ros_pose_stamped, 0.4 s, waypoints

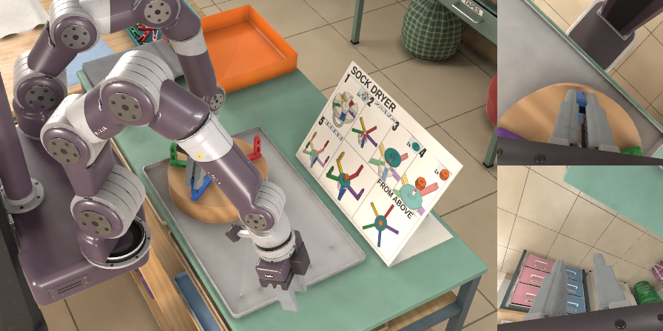R 297 -435 1150, 20 -21 -96, 78 63 2, 33. L 332 49 982, -26 -16 -95, -54 84 0, 11. Base. Camera -159 -1072 2247, 35 62 -71, 87 -49 1
right_pose: {position: {x: 0.2973, y: -0.4351, z: 1.1498}, orientation: {x: 0.429, y: 0.892, z: -0.051, w: 0.134}}
right_gripper: {position: 0.0327}
left_pose: {position: {x: 0.3315, y: 0.0495, z: 0.9822}, orientation: {x: 0.276, y: -0.948, z: 0.043, w: 0.151}}
left_gripper: {position: 0.0110}
base: {forward: 0.0000, left: 0.0000, turn_left: 0.000}

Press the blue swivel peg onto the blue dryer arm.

right_pose: {position: {x: 0.2969, y: -0.4345, z: 1.1504}, orientation: {x: 0.429, y: 0.892, z: -0.051, w: 0.135}}
left_pose: {position: {x: 0.3308, y: 0.0502, z: 0.9815}, orientation: {x: 0.277, y: -0.948, z: 0.040, w: 0.151}}
left_gripper: {position: 0.0300}
base: {forward: -0.0001, left: -0.0001, turn_left: 0.000}
